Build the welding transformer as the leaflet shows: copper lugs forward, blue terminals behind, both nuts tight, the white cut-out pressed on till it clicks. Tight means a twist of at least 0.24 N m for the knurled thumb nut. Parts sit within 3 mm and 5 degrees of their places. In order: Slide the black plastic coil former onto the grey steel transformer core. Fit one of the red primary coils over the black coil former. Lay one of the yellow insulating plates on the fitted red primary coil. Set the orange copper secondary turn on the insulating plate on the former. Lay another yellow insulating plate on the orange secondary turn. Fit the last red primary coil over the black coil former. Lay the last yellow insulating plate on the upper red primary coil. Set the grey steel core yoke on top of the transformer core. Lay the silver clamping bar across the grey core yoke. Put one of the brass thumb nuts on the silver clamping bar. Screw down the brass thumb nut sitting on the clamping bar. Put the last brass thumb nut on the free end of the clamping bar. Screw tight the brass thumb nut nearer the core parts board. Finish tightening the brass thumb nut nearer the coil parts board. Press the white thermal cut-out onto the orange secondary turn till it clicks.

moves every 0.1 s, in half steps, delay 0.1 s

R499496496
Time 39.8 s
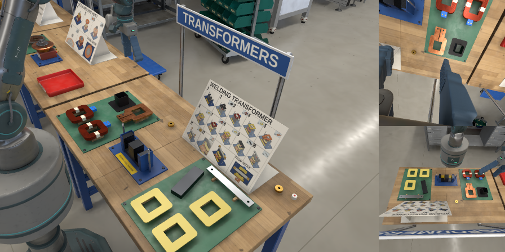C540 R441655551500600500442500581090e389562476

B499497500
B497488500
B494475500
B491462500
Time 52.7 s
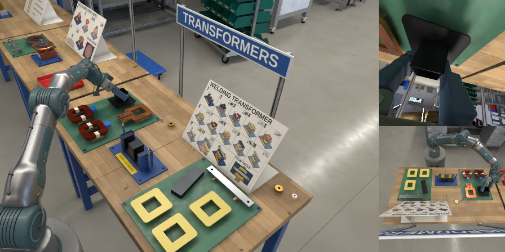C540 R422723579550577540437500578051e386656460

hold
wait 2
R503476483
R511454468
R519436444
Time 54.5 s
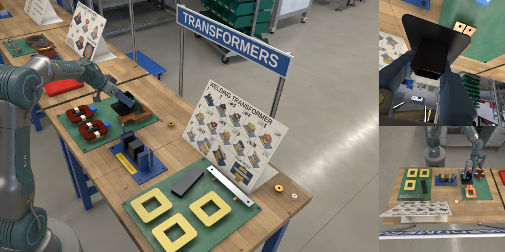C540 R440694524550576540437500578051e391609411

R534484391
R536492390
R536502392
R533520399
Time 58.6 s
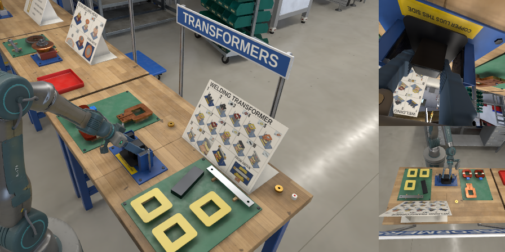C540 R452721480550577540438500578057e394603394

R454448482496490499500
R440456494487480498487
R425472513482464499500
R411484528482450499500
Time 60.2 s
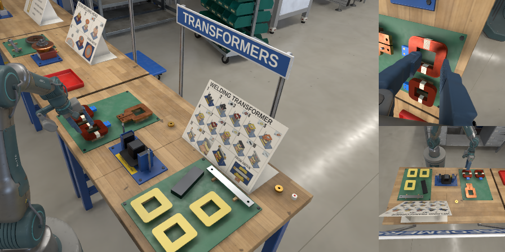C540 R390721500521596518422528444044e381607407

R496506499498494500500
hold
R500498498
hold
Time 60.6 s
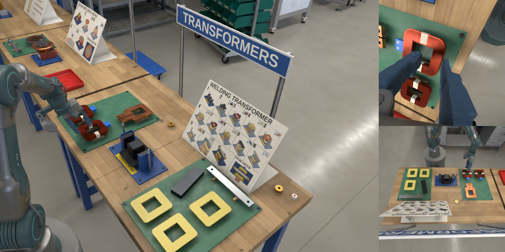C540 R388723500520597517425526440044e380608410

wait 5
R500516498
R500536498
R502542500498502500500
R505530503
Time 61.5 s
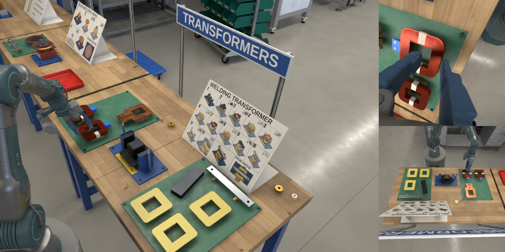C540 R389726500520597516425526440044e380609412

R507516503
R506504501
R502498500
hold
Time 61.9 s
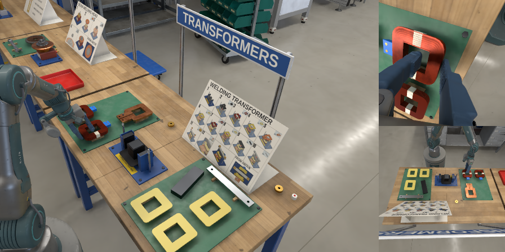C540 R390731501520597516424525440044e381611416

hold
R500498498500500500460
R500496498500500500460
R500496498500500500460
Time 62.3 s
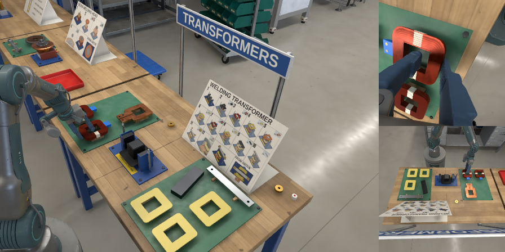C540 R390731501520597516424525440044e381611416

R500496498500500500460
hold
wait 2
R500488498
R500478498
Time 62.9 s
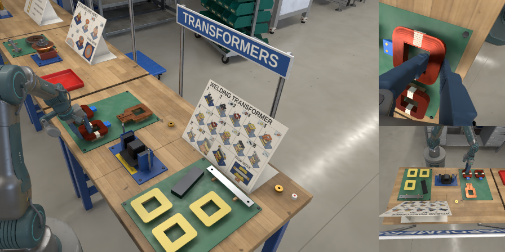C540 R390731501520597515424525440029e381611416

R500470498502500498500
R502466498
R500466498
R500474498
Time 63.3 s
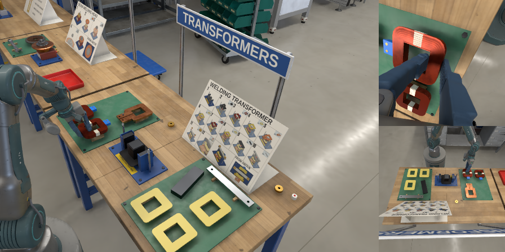C540 R390728501519597514424524440029e381610414

R500484498
hold
R500492498504500497500
hold
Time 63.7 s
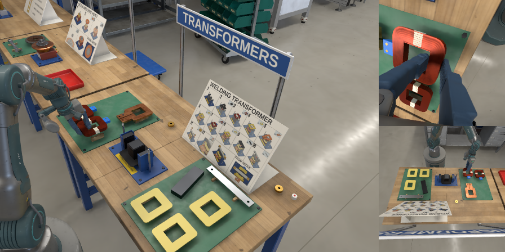C540 R390725501519597514424524440029e381610413

R500492498503500495500
R500492498503500495500
hold
R501488496
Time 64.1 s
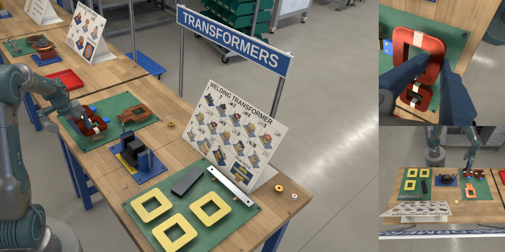C540 R390725501520597515424525440029e381610413

R505472495
R510452490
R523434482
R538426473
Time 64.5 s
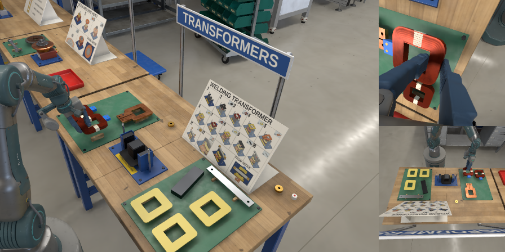C540 R391720500520597515424525440029e381608410

R557422464
R567426456
R578434446
R581442443
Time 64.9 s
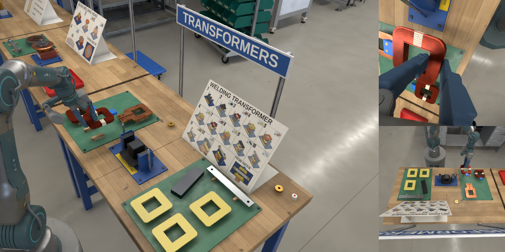C540 R403706493519597516424525440029e385604398

R585452440
R587462440
R591474437
R593484437
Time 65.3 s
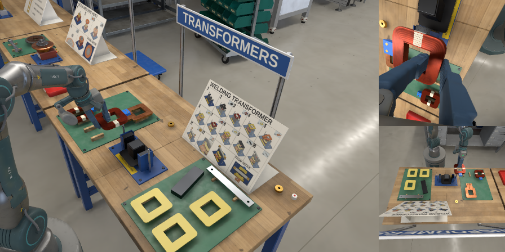C540 R420698481519597516424525440029e387601386

R589502438
R583518441
R568536449
R552548462
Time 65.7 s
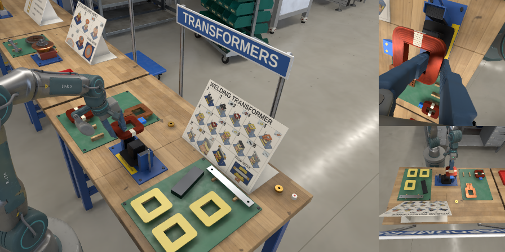C540 R438701469519597516424525440029e388600380

R532550476
R518544487
R507530493
R501516496
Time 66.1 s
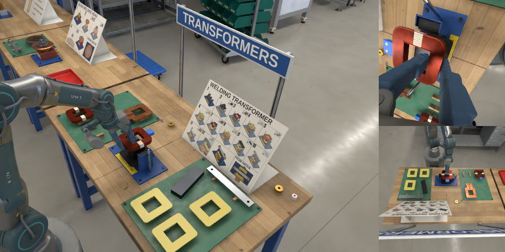C540 R444712465520597515424525440029e391601383

R500502498
hold
hold
hold
hold
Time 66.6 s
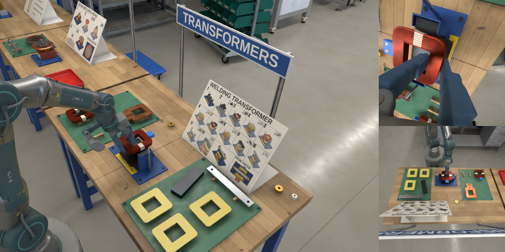C540 R444714465520597515424525440029e392601384

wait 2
R498496498
R497498496
R497500496
R500498498
R500500498
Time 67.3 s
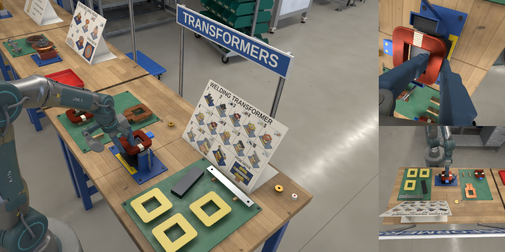C540 R444715465520597515424525440029e392601385

R500500498
R500500498
R500500498
hold
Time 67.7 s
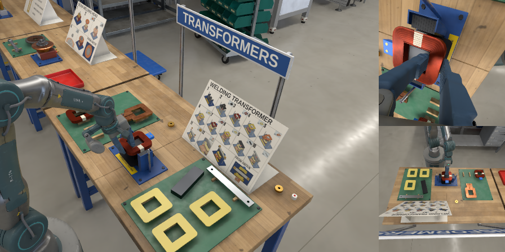C540 R444716465520597515424525440029e393601386

hold
hold
R502492500
R504496501500500502540
R504496501500500502540
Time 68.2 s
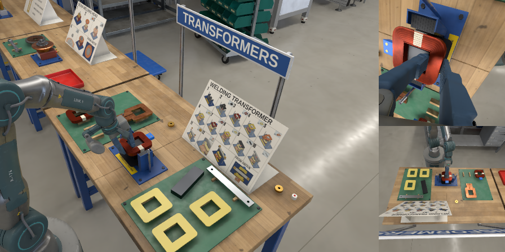C540 R444717465520597515424525440029e393601386

R504496499502500500540
R502494500503500495540
R504498501502500498529
hold
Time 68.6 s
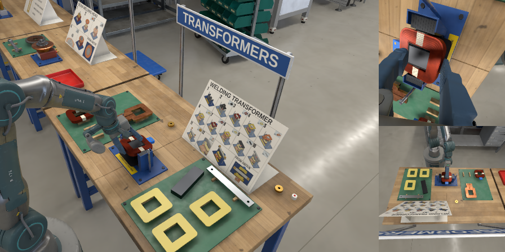C540 R444717465519597515424524440069e393601387

hold
hold
R504500499502500498500
R504508499505500493500
R504520501508500488500
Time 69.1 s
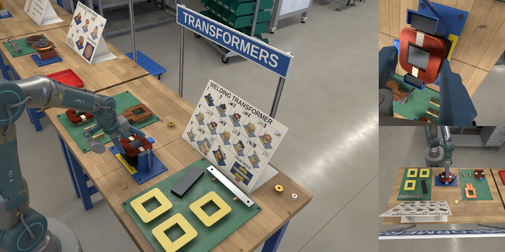C540 R444717465519597515424524440084e393602387

R504528501511500484500
R506530501513500483500
R506528501513500483500
R503526504512500486500
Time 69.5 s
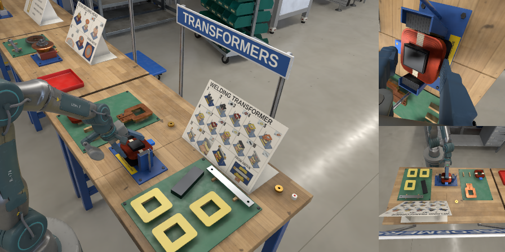C540 R445722465528594521426535442084e393601386

R498520502508500490500
R496512501
R496504499502500500500
R495500497
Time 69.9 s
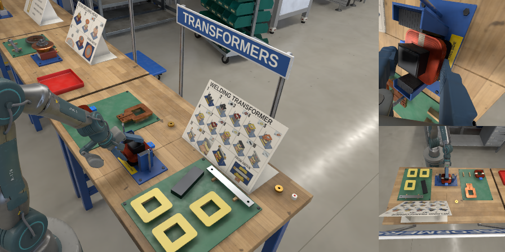C540 R445726465535590527429544445084e393602388

R495498495
R493498493
R493498493
R493496493
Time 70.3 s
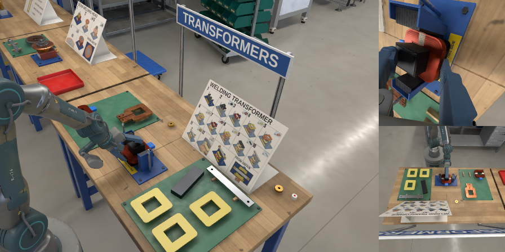C540 R444727465535590527429544445084e392602387

hold
hold
hold
hold
hold
